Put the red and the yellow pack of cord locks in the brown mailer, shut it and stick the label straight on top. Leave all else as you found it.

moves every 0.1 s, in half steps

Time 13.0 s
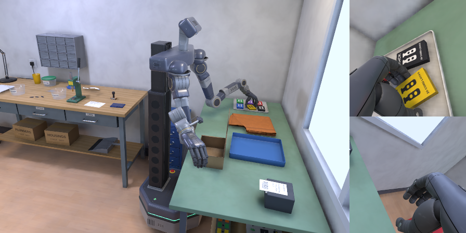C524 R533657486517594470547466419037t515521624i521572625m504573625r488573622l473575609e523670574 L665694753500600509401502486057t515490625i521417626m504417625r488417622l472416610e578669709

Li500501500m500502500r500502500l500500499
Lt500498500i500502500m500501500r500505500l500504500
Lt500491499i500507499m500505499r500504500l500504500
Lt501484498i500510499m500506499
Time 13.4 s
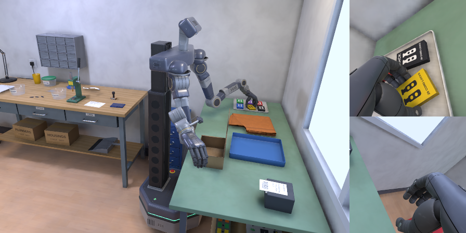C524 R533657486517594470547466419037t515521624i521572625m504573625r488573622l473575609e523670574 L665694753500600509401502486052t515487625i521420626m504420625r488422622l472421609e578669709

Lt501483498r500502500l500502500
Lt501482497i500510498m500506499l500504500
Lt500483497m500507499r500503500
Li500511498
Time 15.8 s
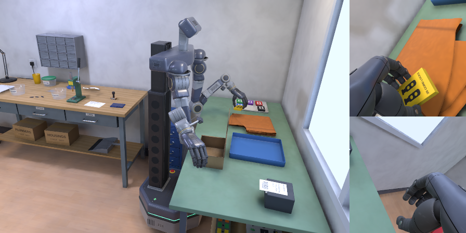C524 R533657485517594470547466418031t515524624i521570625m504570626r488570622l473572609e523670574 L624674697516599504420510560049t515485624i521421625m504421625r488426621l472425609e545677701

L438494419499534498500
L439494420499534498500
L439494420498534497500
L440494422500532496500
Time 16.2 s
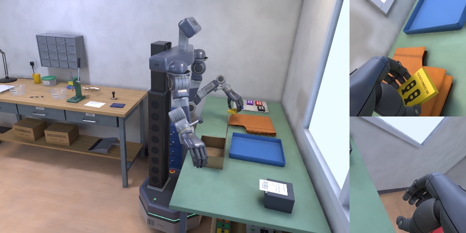C524 R533657485517594470547466418031t515524624i521570625m504570626r488570622l473572609e523670574 L611673679519598500439512578049t516485624i521421625m504421625r488426621l472425609e533677702

L440492422500532496500
L441492419499530498500
L443494418499526498500
L444494420499522498500
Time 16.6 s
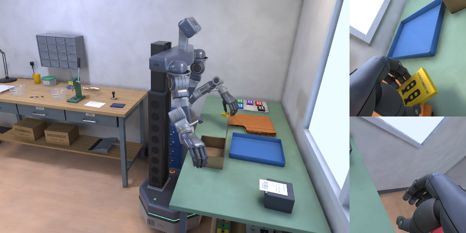C524 R533657485517594470547466418031t515524624i521570625m504570626r488570622l473572609e523670574 L598672660521598496458513590049t516485624i521421625m504421625r488426621l472425609e527675706

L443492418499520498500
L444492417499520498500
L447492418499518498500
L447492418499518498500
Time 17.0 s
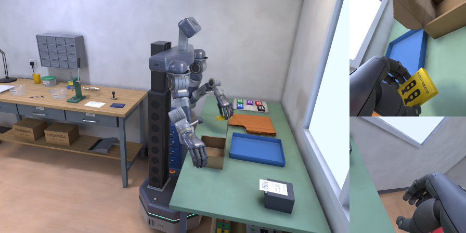C524 R533657485517594470547466418031t515524624i521570625m504570626r488570622l473572609e523670574 L586670641521597493471513595049t516485624i521421625m504421625r488426621l472425609e531676710

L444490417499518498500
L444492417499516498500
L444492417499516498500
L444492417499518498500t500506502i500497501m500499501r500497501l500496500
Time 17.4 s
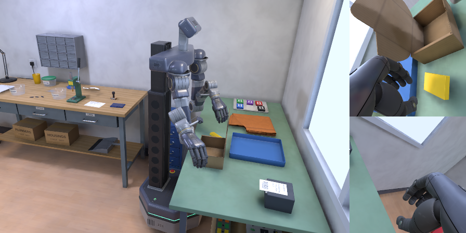C524 R532657485517594470547466418031t515524624i521570625m504570626r488570622l473572609e523670574 L574668621522597490484513598027t516470622i521430624m504427624r488427621l472425609e546677704

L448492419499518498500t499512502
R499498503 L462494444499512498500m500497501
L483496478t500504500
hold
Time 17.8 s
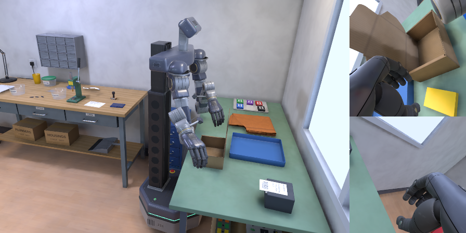C524 R533657485517594470547466418031t515524624i521570625m504570626r488570622l473572609e523670574 L568667610522597489492513599043t515482624i521424626m504424625r488424622l472421609e556676695

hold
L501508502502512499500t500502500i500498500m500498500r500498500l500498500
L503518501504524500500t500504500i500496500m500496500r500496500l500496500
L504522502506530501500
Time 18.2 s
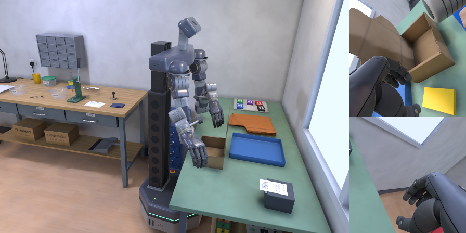C524 R533657485517594470547466418031t515524624i521570625m504570626r488570622l473572609e523670574 L568670610521597488504511599049t515485624i521421626m504421626r488421622l472419610e555676696

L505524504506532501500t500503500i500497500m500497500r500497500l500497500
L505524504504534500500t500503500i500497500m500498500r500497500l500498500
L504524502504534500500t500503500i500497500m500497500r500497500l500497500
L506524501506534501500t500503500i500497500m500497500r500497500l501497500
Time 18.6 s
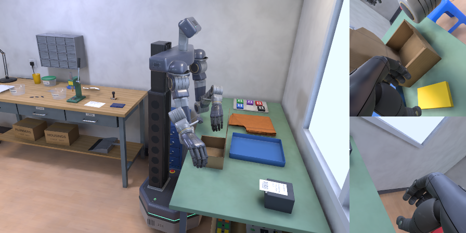C524 R533657485517594470547466418031t515524624i521570625m504570626r488570622l473572609e523670574 L569676611517598488529507595056t515489624i521418626m504418625r488417622l472415610e555677697

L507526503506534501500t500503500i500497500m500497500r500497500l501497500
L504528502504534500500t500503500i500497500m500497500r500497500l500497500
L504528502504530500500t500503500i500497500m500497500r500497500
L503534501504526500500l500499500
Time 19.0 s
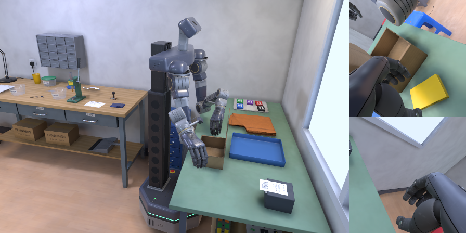C524 R533657485517594470547466418031t515524624i521570625m504570626r488570622l473572609e523670574 L570682611514598488552503585063t515492624i521414626m504414625r488414622l472411609e558676696

L500542500504520500500t500502500
L497544499503510501500
L497544499
L497538499
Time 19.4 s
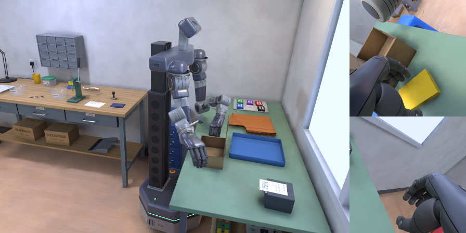C524 R533657485517594470547466418031t515524624i521570625m504570626r488570622l473572609e523670574 L570692610513599489558502582065t515493624i521414626m504414625r488413622l472411609e556676698

L498528501
L499514503
hold
hold
Lt500495500i500503500m500504500r500504500l500502500
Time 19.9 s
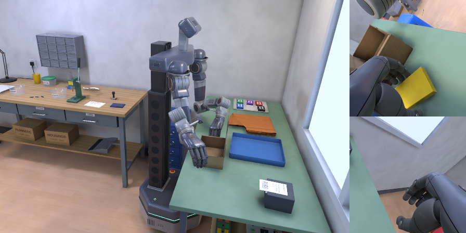C524 R533657485517594470547466418031t515524624i521570625m504570626r488570622l473572609e523670574 L570695610513598488558502582064t515493624i521414626m504414625r488413622l472411609e554677699

Lt500494500i500510500m500505500r500510500l500510500
Lm500505500r500505500
Lt500495500i500505500m500505500r500505500l500503499
Lt501500500i500500499m500505500r500503500l500501500
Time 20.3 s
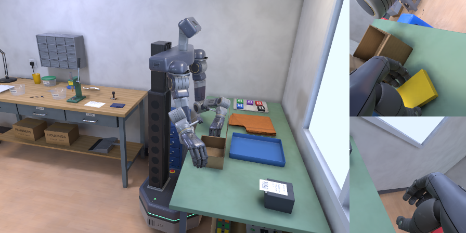C524 R533657485517594470547466418031t515524624i521570625m504570626r488570622l473572609e523670574 L570695610513598488558502582053t515488624i521421626m504420626r488421622l472420609e554677699

Lt501496500i500503500m500501500r500505500l500503500
Lt501489499i499507499m500501499l500504500
Lt501482498i499510499m500502499
Lm500503499
Lt500482498i500512498m500506499r500503500l500502500
Li500513498
Ll500502500
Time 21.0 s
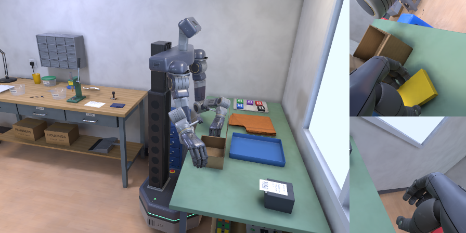C524 R533657485517594470547466418031t515524624i521570625m504570626r488570622l473572609e523670574 L570695610513598488558502582049t515486624i521422625m504421625r488426622l472425609e554677699

Lr500503499
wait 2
L499500503
L500500504
hold
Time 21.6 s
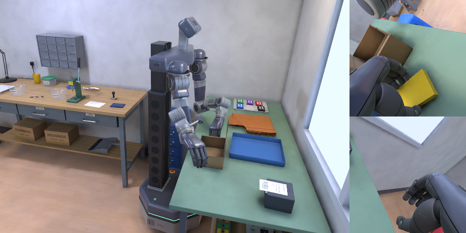C524 R533657485517594470547466418031t515524624i521570625m504570626r488570622l473572609e523670574 L570695610513598488558502582049t515486624i521423625m504422625r487426622l472426609e554677699

L499500503t501483498i500511499m500504500
hold
hold
L496476505500494500500t500484498i500510498r500502500
L494448506500488500500t500485498m500503499
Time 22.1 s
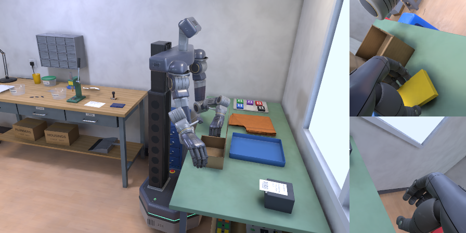C524 R533657485517594470547466418031t515524624i521570625m504570626r488570622l473572609e523670574 L570691611513599489555502584049t515487624i521423626m504421626r487426622l472426609e554677699

L492432505499486498500t500486498
L491428504500484500500i499509499
L490430495500482500500t501485498
L490440480500482500500t501483498i500510499m500504499
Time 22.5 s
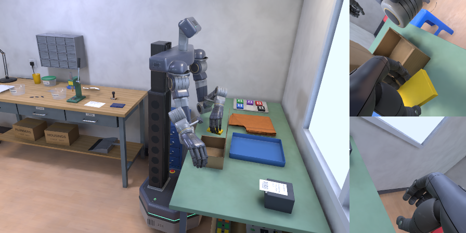C524 R533657485517594470547466418031t515524624i521570625m504570626r488570622l473572609e523670574 L568676610515598491544502590050t515487624i521422626m504421625r487426622l472426609e560675694

L484458456500482500500i500511499r500502499
L479474430500480500500
L477484413500480500500
L478492407500480500500
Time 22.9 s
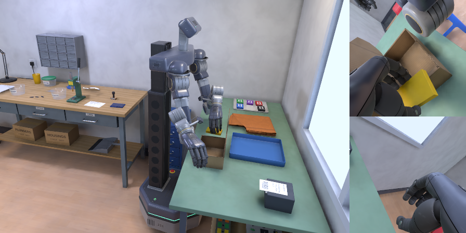C524 R533657485517594470547466418031t515524624i521570625m504570626r488570622l473572609e523670574 L564671593516599494530501596049t515486624i521422626m504421625r487427621l472426609e569670681

L480500410497482499500t500485498i500510498
L482510424497484499500
L488528448498488501500t501486498m500503499
L495546470498494501500m500504499r500501500
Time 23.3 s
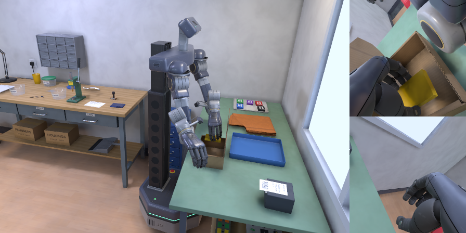C524 R533657485517594470547466418031t515524624i521570625m504570626r488570622l473572609e523670574 L561675578516599495519501598050t514486624i522422625m504421625r487428621l472426609e570665670

L499562487t502484498
L501568497t502483498i499511499
L501564502r500501500
L501552502499500498500
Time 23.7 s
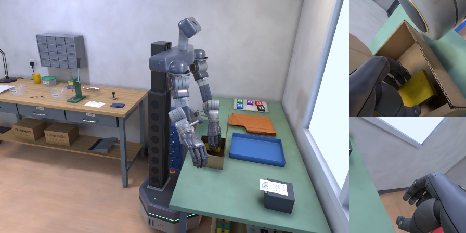C524 R533657485517594470547466418031t515524624i521570625m504570626r488570622l473572609e523670574 L561690576516599495519502598049t514486624i521422626m504421625r487429621l472426609e567669674

L501538502
L499528503t501488499i500509499m500503500
L499514503t500496500i500503500m500501500
L499504503t500501500i500499500m500499500r500499500l500499500
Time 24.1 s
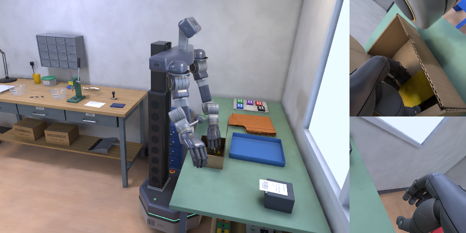C524 R533657485517594470547466418031t515524624i521570625m504570626r488570622l473572609e523670574 L561694576517598495519502598051t514487625i521422626m504421625r487430621l472426609e566670677

L499504503t500502500i500498500m500498500r500497500l500498500
Lt500503500i500497500m500496500r500495500l500496500
L499504503t500503500i500496500m500496500r500494501l500495500
Lt500503500i500495500r500489502l500489500
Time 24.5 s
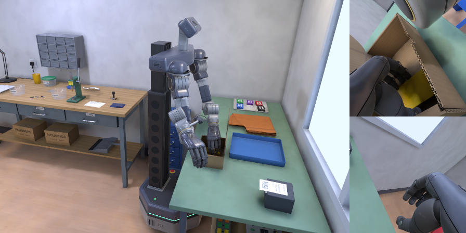C524 R533657485517594470547466418031t515524624i521570625m504570626r488570622l473572609e523670574 L561695576517598495519502598058t514490625i521418626m504417625r488428620l472421609e566670677

Lt501502500r500486501l500491500
Lr500484501
Li500500499r500490500
L499494503r500499500
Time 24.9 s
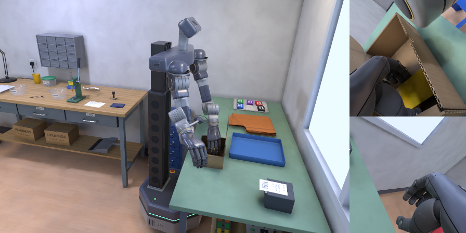C524 R533657485517594470547466418031t515524624i521570625m504570626r488570622l473572609e523670574 L561695576517598495519502598061t515492625i521416625m504416625r487411621l472413609e566670677

L498472504t500499500r500503500
L498442504
L499418503
L500406504
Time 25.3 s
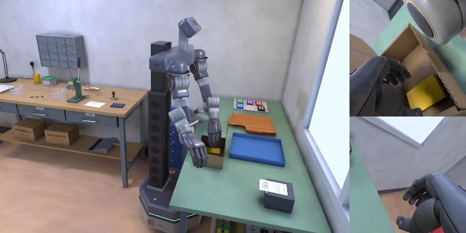C524 R533657485517594470547466418031t515524624i521570625m504570626r488570622l473572609e523670574 L561681577517598495519502598060t515491625i521416625m504416625r488415621l472413609e568668673

L501416523497494499500
L503436548494490499500
L505460575492484498500
L510480596492478498500
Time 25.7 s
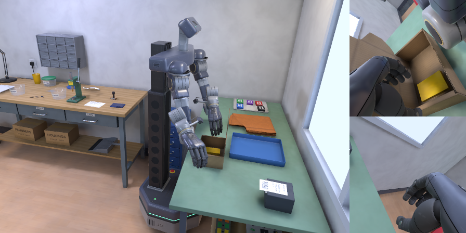C524 R533657485517594471547466418031t515524624i521570625m504570626r488570622l473572609e523670574 L562669589518598491509507599060t515491625i521416625m504416625r488415621l472413609e568668675

L514492603492476498500
L520494601493476497500
L527498597496476498500
L535502594499476498500
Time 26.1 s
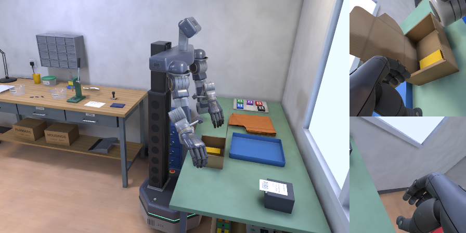C524 R533657485517594470547466418031t515524624i521570625m504570626r488570622l473572609e523670574 L568668611521597490491512599060t515491625i521416625m504416625r488415621l472413609e557676693

L542504592501474497500
L547506591502472499500t500501500m500499500
L550508589503472501500
L555510586504472500500
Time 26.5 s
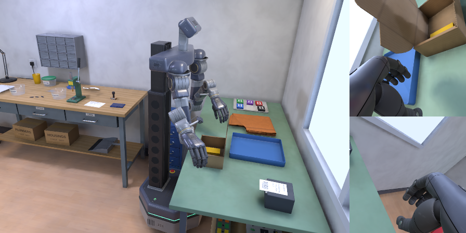C524 R533657485517594470547466418031t515524624i521570625m504570626r488570622l473572609e523670574 L577669628523597494473512596061t515491625i521416625m504415625r488415621l472413609e543677706

L555510586504474500500
L555508586504474500500i500499500r500499500l500499500
L557508585504474500500
L557508585504474500500
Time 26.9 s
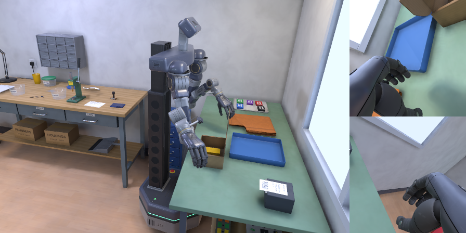C524 R533657485517594470547466418031t515524624i521570625m504570626r488570622l473572609e523670574 L591671650523597503452509587062t515492625i521415625m504415625r488414621l472412609e531676711

L559506584504476500500
L560504583503480498500
L562504581502482499500
L562504581503482501500
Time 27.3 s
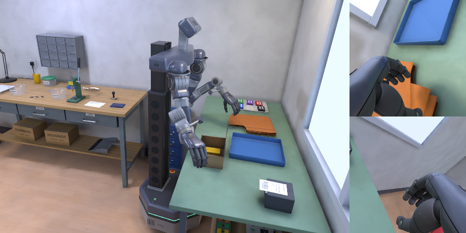C524 R533657485517594470547466418031t515524624i521570625m504570626r488570622l473572609e523670574 L605672668522597508439507579062t515492625i521415625m504415625r488414621l472412609e527675708

L564502580503482501500
L564502580503484501500
L564502580503484498500
L564500580503484498500m500499500
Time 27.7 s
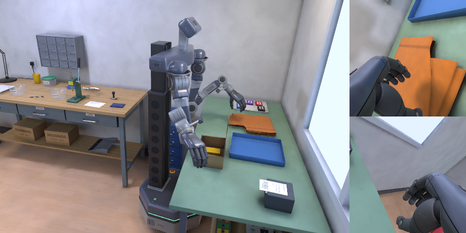C524 R533657485517594470547466418031t515524624i521570625m504570626r488570622l473572609e523670574 L619673686521597513429506570062t515492625i521415625m504415625r488414621l472412609e537677702

L564500580503484501500
L564502580503484501500
L564502580502484499500
L564502580502484499500t500501500i500499500
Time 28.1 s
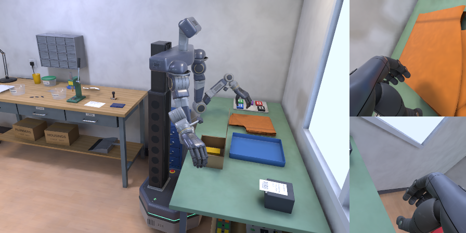C524 R533657485517594470547466418031t515524624i521570625m504570626r488570622l473572609e523670574 L634673704518597516421505561062t515492625i521415625m504414625r488414621l472412609e551677701

L562502581502484499500
L562502581503484498500
L562502581504484500500
L559504581503486501500
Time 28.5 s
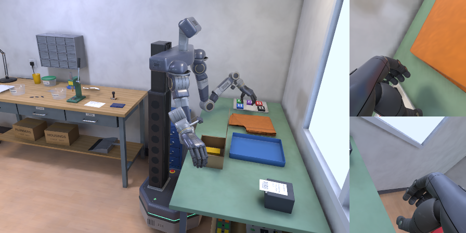C524 R533657486517594470547466419031t515524624i521570625m504570626r488570622l473572609e523670574 L648674722516597520414503551063t515492625i521414625m504414625r488414621l472412609e566674703

L559504581502486499500
L559506584502486499500r500499500l500499500
L559506584502486499500
L559504581503486498500
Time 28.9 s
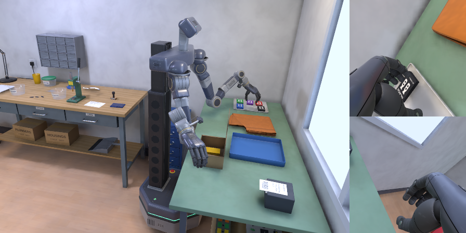C524 R533657486517594470547466419031t515524624i521570625m504570626r488570622l473572609e523670574 L661676741513597523409502542063t515492625i521414625m504414625r487413621l472411609e578669708

L559504581503486498500
L560506583502484499500
L560506583502484499500
L560504583503486498500t500501500m500499500
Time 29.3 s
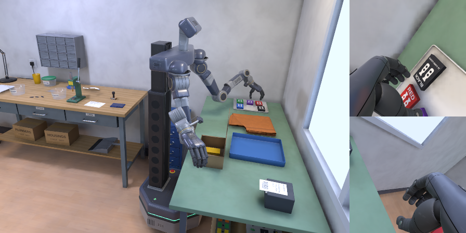C524 R533657486517594470547466419031t515524624i521570625m504570626r488570622l473572609e523670574 L673677757510596525405502532063t515492625i521414625m504414625r487413621l472411609e590661715

L559504581503486498500
L556504580502486499500
L549504568502488499500
L538502552503490498500
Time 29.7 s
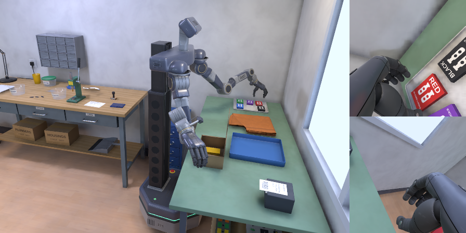C524 R533657486517594470547466419031t515524624i521570625m504570626r488570622l473572609e523670574 L687678776508596527402502522064t515493625i521414625m504413625r487413621l472411609e599649725

L520500528
hold
L499498498
hold
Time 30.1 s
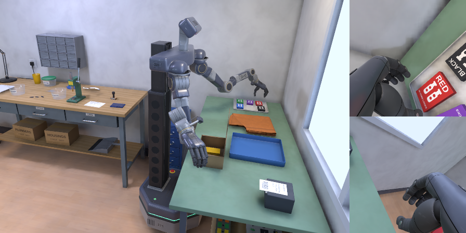C524 R533657486517594470547466419031t515524624i521570625m504570626r488570622l473572609e523670574 L689678778508596528402502521064t515493625i521414625m504413625r487413621l472411609e600645727

hold
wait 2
L498498497
hold
hold
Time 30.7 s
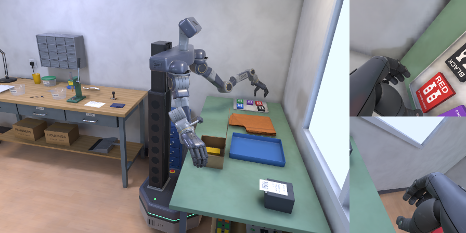C524 R533657486517594470547466419031t515524624i521570625m504570626r488570622l473572609e523670574 L689678778508596528402502521064t515493625i521414625m504413625r487413621l472411609e600646727

hold
L497518499t500499500m500501500
L499538498t500501500i500501500m501500500r500501500l501501500
L499546498t500496500i500503500m500501500
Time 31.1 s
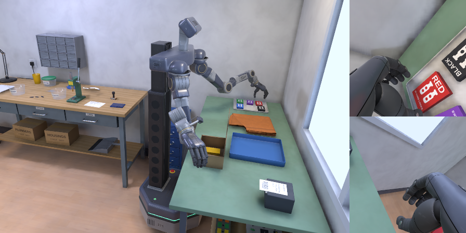C524 R533657486517594470547466419031t515524624i521570625m504570626r488570622l473572609e523670574 L689683777508596528402502521064t515493625i521414625m504414625r487413621l472411609e600647727

L498544501t500499500i500501500m500501500
L498538501t500496500i500502500
L497530499500500500500t500501500i500499500
L497524499t500501500
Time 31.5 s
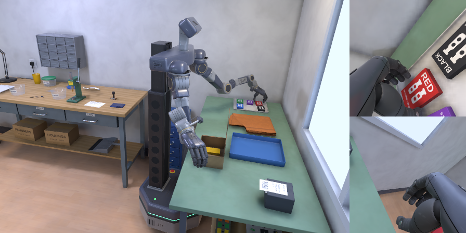C524 R533657486517594470547466419031t515524624i521570625m504570626r488570622l473572609e523670574 L689692778508596528402502521060t515490625i521416625m504414625r488414621l473412609e598648727

L497520499
L498512501
hold
hold
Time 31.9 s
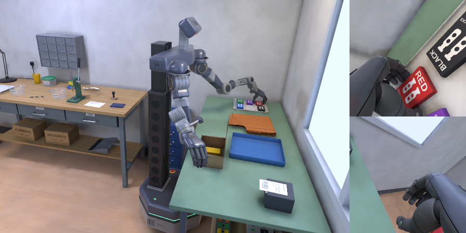C524 R533657486517594470547466419031t515524624i521570625m504570626r488570622l473572609e523670574 L689695778508596528402502521062t515491625i521415625m504414625r488414621l473412609e598649727

Lt500497500i500505500m500504500r500504500l500504500
Lt500496500i500506500m500505500r500505500l500505500
Lt500496500i500506500m500505500r500505500l500504500
Lt500496500i500505500m500505500r500505500l500504500
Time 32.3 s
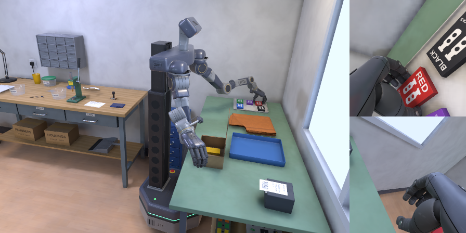C524 R533657486517594470547466419031t515524624i521570625m504570626r488570622l473572609e523670574 L689695778508596528402502521054t515489625i521420625m504420625r488419621l473417609e598649727

Lt500500499i499500500m500501500r500506500l500506500
Lt500493499i500502500
Lt501486499i500506500m500502500
Lt501483498i500509499m500504499
